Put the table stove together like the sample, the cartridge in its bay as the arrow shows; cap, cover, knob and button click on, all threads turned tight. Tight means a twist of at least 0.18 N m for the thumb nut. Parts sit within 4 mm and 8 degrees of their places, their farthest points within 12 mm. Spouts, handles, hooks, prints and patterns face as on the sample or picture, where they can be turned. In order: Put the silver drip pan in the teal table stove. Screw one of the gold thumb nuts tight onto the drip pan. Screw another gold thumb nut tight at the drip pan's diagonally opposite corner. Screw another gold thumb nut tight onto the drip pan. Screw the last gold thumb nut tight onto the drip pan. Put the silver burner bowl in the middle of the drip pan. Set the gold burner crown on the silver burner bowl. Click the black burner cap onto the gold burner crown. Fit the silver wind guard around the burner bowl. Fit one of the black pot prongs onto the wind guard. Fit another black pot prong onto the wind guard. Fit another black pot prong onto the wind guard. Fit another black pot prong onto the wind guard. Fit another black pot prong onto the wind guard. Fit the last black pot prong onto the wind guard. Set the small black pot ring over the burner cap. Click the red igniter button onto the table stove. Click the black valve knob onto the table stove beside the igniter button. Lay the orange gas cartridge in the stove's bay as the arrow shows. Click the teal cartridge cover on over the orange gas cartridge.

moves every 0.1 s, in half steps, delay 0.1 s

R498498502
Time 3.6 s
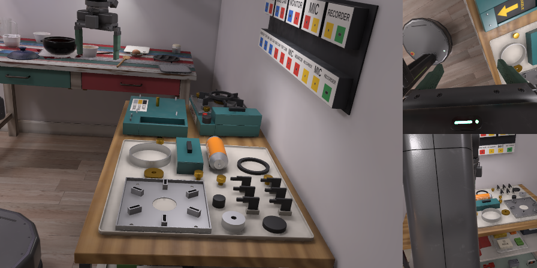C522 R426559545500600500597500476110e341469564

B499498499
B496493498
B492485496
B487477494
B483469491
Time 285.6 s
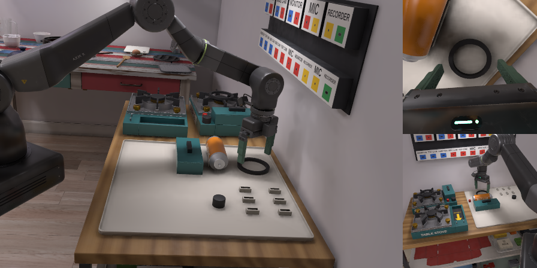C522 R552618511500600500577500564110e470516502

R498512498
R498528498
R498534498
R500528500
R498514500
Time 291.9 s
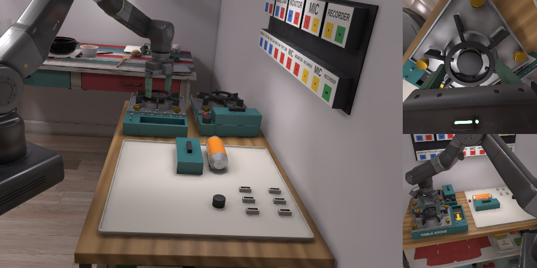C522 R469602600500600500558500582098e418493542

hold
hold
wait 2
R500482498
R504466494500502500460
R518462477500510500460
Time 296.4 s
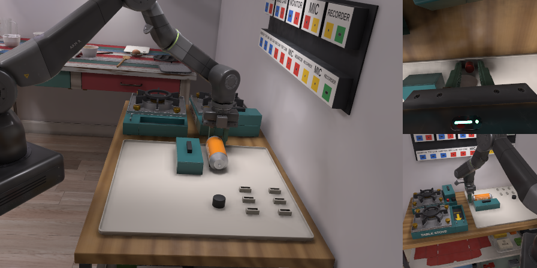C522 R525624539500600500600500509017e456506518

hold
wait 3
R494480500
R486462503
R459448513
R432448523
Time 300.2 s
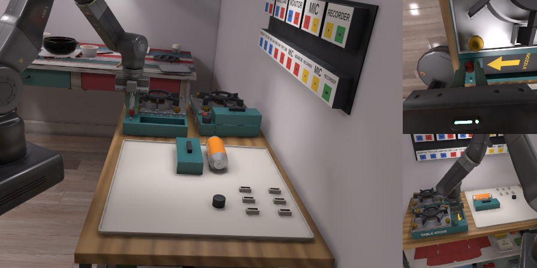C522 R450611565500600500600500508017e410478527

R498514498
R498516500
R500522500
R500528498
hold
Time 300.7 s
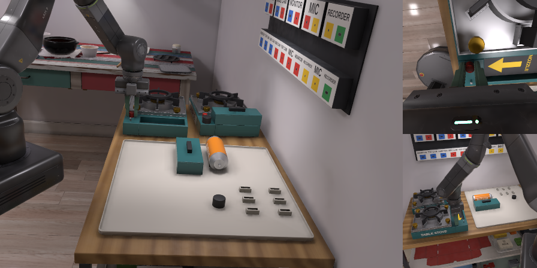C522 R450613565500600501600500508017e410479528

R498526498
hold
hold
R500510498
R500498498
R500494498
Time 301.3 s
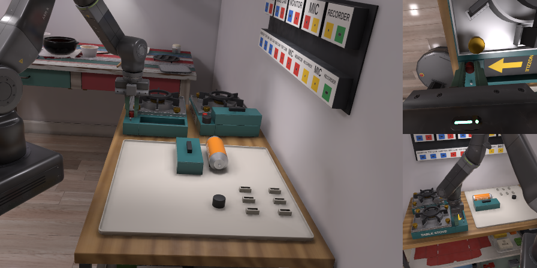C522 R450613565500600500600500508017e410480528

hold
hold
R498494498500500500510
hold
hold
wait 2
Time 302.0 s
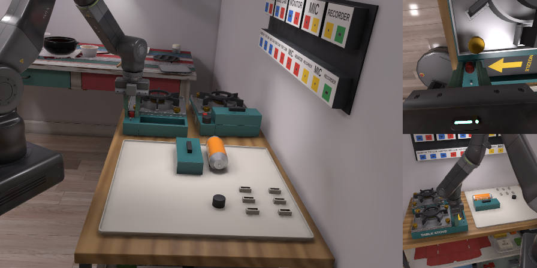C522 R450613565500600500600500508027e410479528

hold
hold
hold
R500484498
R502468496500500500519
R509466481
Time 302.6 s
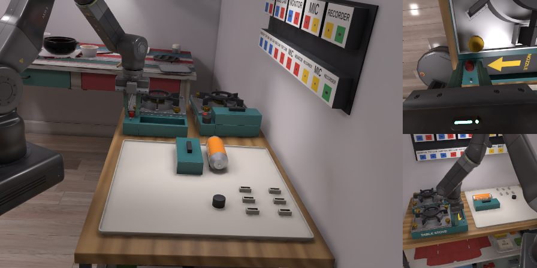C522 R450609565500600500600500508027e409477526

R523476461
R541484435
R556488414
R563492396
R568496390
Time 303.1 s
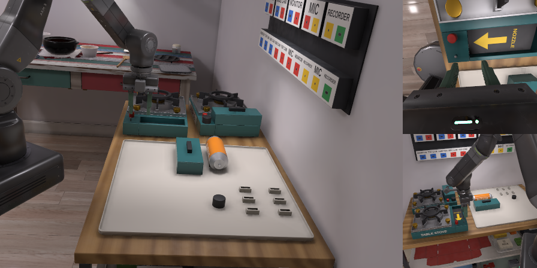C522 R462605547500600501600500508046e415474515

R570498386
R570500386
R570502386
R572504389
R572504389
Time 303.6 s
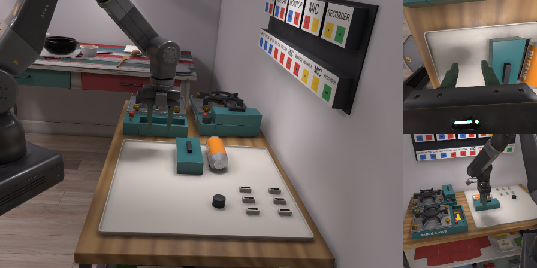C522 R482606517499600501600501508046e427474502

R570504388
R570506386498498498500
R572506389
R570508388
R570510388
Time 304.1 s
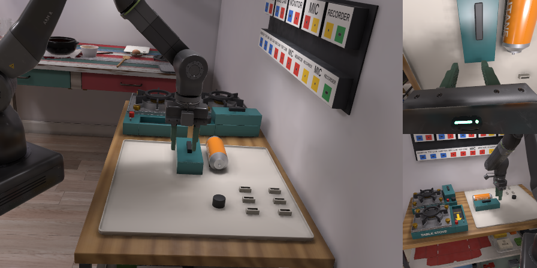C522 R502607487500600501600500508046e440479488

R570512388
R569514392
R563516400
R554518413
R538518438
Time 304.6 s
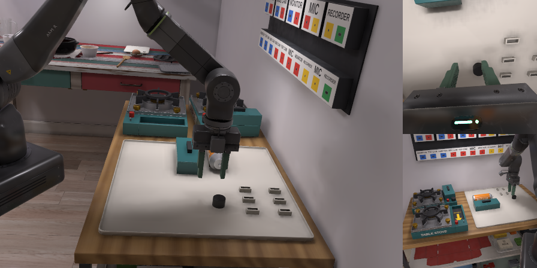C522 R520612460500600501600500508046e454489474

R523518463
R509510485
hold
hold
hold
hold
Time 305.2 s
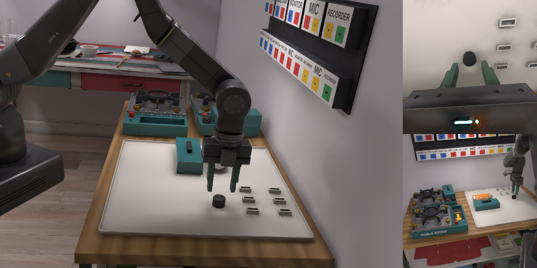C522 R523614455500600500600500508046e457492472

hold
R498500502
hold
R498498502
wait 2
R498520500
R498538500
R498546500
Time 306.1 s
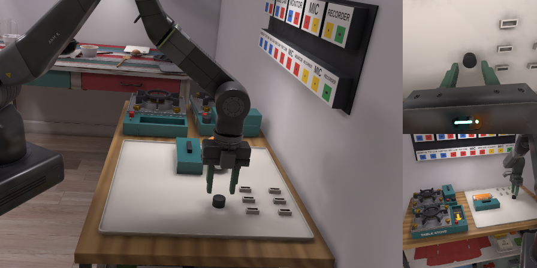C522 R523619455500600500600500508046e459494472

R498538500
R498522500
R498506502
hold
R498498500500500500460
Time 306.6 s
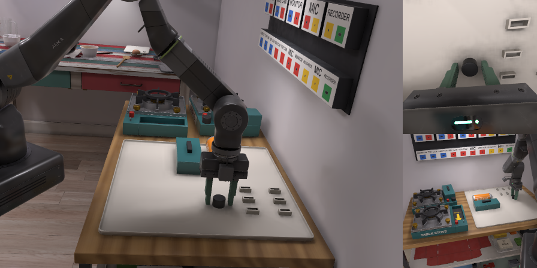C522 R523624455500600500600500508046e462497472

R498498500500500500460
R498498500500500500460
hold
hold
R498500500500500500469
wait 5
R494484506
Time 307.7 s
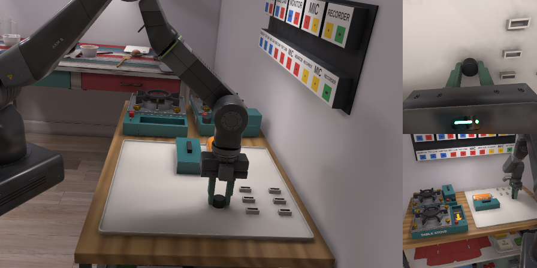C522 R523624455500600500600500508031e462497472

R487466515
R471456540
R454456565
R438460588
R429466599
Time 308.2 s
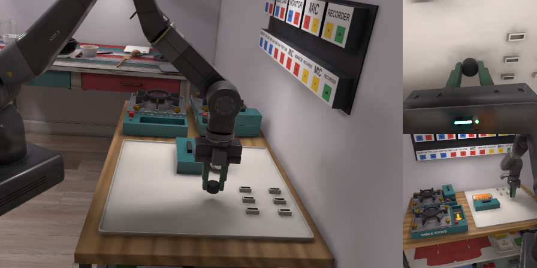C522 R515615465500600500600500508031e451487479

R427472603
R425476605
R425480605
R425482605
R425484605
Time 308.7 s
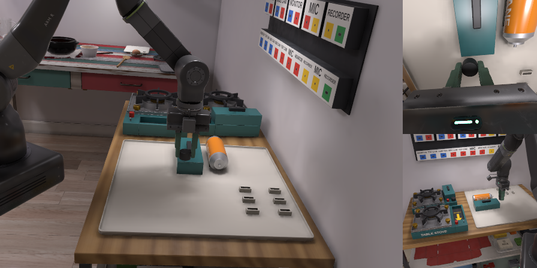C522 R495609493500600500600500508031e435477493

R425486605
R425488605
R425488607
R425490607
R425494607
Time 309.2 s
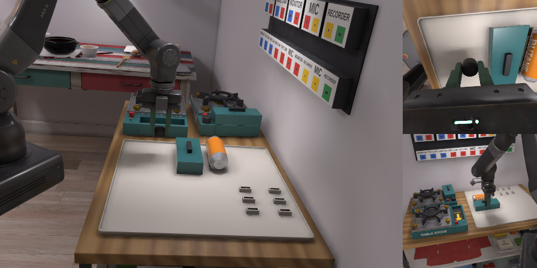C522 R475605522500600500600500508031e421472505

R425496607
R425498605
R431502596
R442508584
R460512559
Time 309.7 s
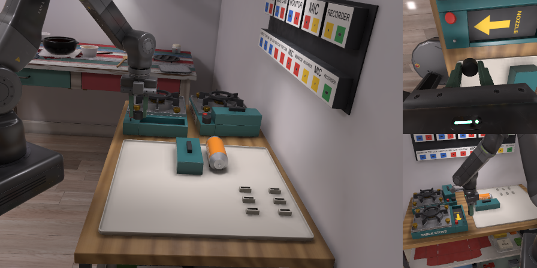C522 R455605548500600499600500508031e410473517

R476514534
R489508515
hold
hold
hold
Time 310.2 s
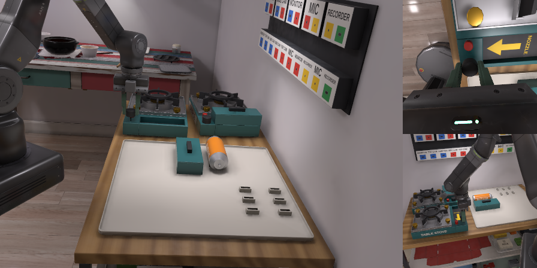C522 R451608555500600500600500508031e409474520

hold
hold
R500498496
hold
hold
R498500498
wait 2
R498504498
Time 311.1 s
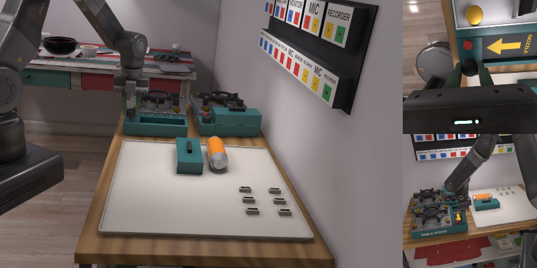C522 R451608555500600500600500508031e409474520

R498508498
R498512498
R498514500
R498514500
R498514498
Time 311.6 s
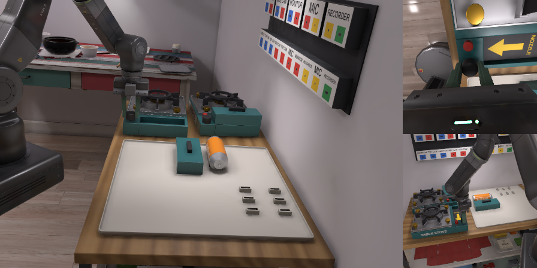C522 R451611555500600500600500508031e410476522

R500514498
R498516498
R498522498
R498526498
R498526498
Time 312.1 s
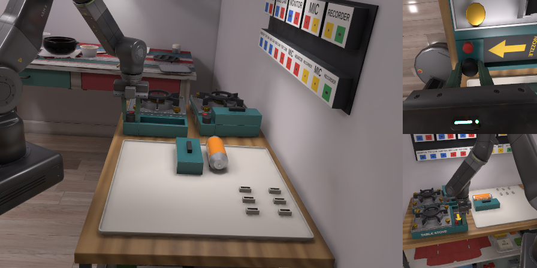C522 R451613555500600501600500509031e411477524

hold
hold
hold
R498510498
R498498498
R498496498
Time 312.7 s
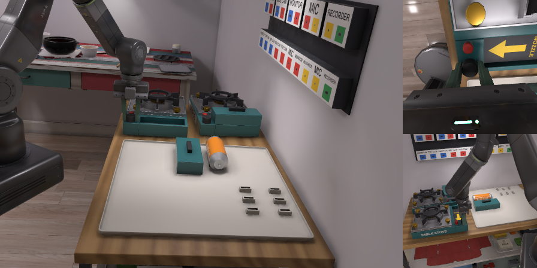C522 R451613555500600501600500508031e411477523

hold
hold
R498494498500500500510
hold
hold
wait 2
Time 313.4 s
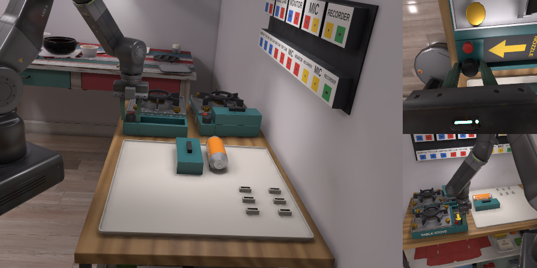C522 R451612555501600501600499508041e411476523

hold
hold
R498500498
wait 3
R500482498
R502466498500500500531
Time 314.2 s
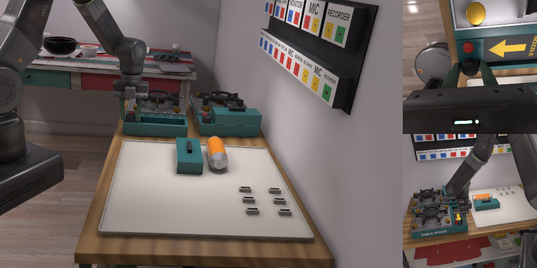C522 R451611555500600500600500508041e410476522

R511462491
R525468482
R554474470
R579478457
R596484446
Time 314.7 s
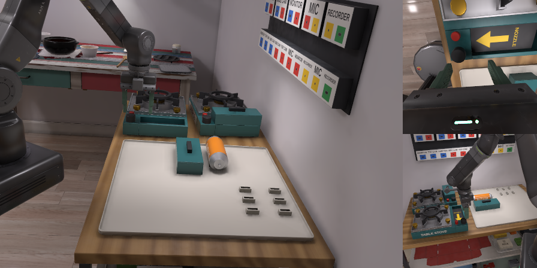C522 R462603549500600500600500508072e413473515

R604486441
R608490439
R610494437
R608496437
R608498439
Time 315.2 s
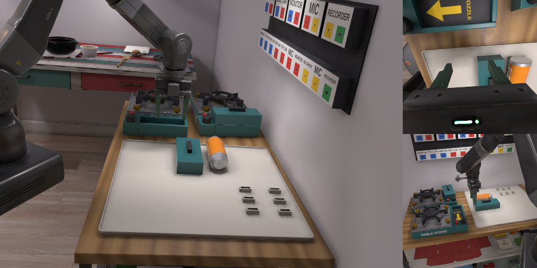C522 R492601533500600501600500508072e429478509

R608502439
R606506441498502500500
R596508444
R581512453
R554516468500500498500
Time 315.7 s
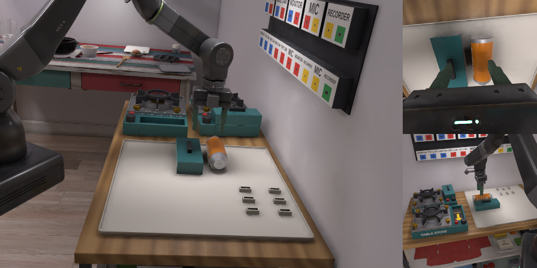C522 R519603519499600500600501508072e447489504

R531516482
R513510493
hold
hold
hold
hold
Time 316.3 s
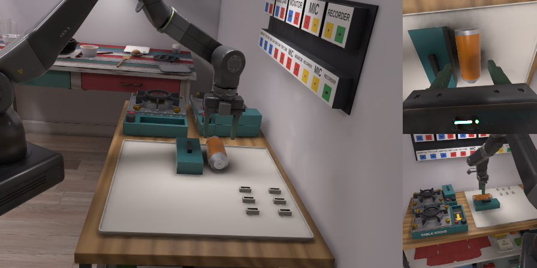C522 R524606516500600500600500508072e450492503

hold
R496498500
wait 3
R496514500
R496532500
R498544500
R498544498
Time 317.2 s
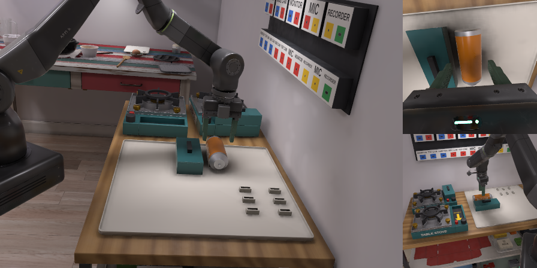C522 R523611516500600500600500508072e453494504

R498540498
R496532500
R498518500
hold
hold
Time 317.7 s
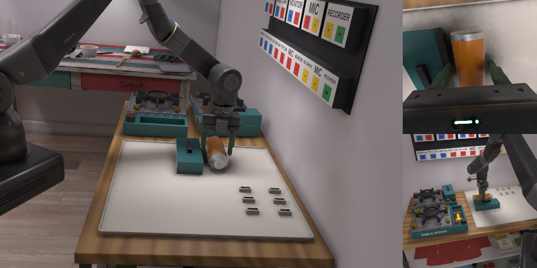C522 R523619516500600500600500508072e456498505

R498496500500500498460
R498498500500500498460
R498498500500500500460
hold
hold
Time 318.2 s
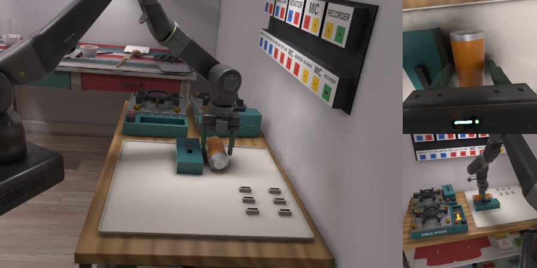C522 R523619516500600500600500508068e455498505

R498498500500500500460
R496498500500500500490
R496498500500500500490
R498498498500500500490
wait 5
R496478500
R494458504500502498500
